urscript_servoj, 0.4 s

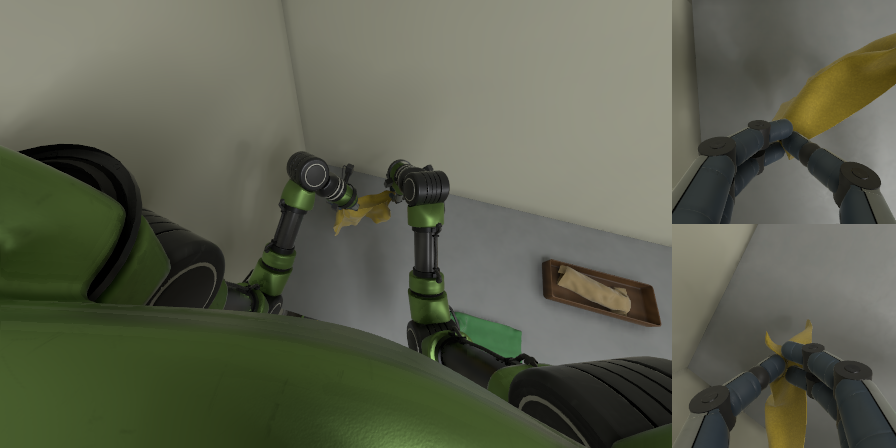R joints -23 4 120 7 -72 161, 532 -29 1111, 26 1 -97, -74 -64 -20, 0, tips 0 -8 146, 12 7 148, -12 8 147. L joints -8 -5 132 39 -105 103, 441 108 1108, 30 0 -95, -11 -99 -4, 0, tips 0 7 145, 12 -2 145, -12 -6 147. Torso joints 781. Base. Head 18 66. Camera 90 19 1764, 39 13 -91, 30 -95 0
servoj([-0.4010, 0.0735, 2.0946, 0.1302, -1.2601, 2.8080]) # right
rq_move(255) # right
set_thumb([0.000, -0.008, 0.146]) # right
set_index([0.012, 0.007, 0.148]) # right
set_middle([-0.012, 0.008, 0.147]) # right
servoj([-0.1475, -0.0813, 2.3045, 0.6746, -1.8320, 1.7979]) # left
rq_move(255) # left
set_thumb([0.000, 0.007, 0.145]) # left
set_index([0.012, -0.002, 0.145]) # left
set_middle([-0.012, -0.006, 0.147]) # left
set_torso([0.781])
set_base([0.000, 0.000, 0.0000])
set_head([0.3098, 1.1454])

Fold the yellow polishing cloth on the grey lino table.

servoj([-0.3992, 0.0838, 2.0842, 0.1315, -1.2593, 2.8061]) # right
rq_move(254) # right
set_thumb([0.000, 0.003, 0.141]) # right
set_index([0.012, -0.004, 0.143]) # right
set_middle([-0.012, 0.001, 0.144]) # right
servoj([-0.1444, -0.0733, 2.2988, 0.6761, -1.8346, 1.7967]) # left
set_thumb([0.000, -0.001, 0.141]) # left
set_index([0.012, 0.001, 0.144]) # left
set_middle([-0.012, 0.003, 0.143]) # left
set_base([-0.002, 0.000, 0.0000])
